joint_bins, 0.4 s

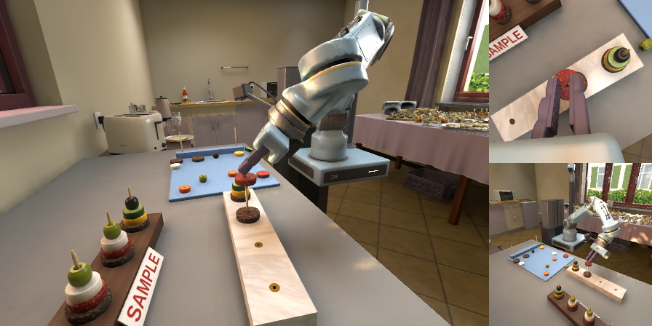R joints 20 52 -31 65 -40 69 -113, 532 -482 137, -29 -61 -74, -91 42 0, 12. Torso joints 483. Camera 903 -577 269, -92 22 -32, 24 97 -4

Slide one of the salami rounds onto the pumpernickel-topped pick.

126 134 127 136 132 115 139 42 128
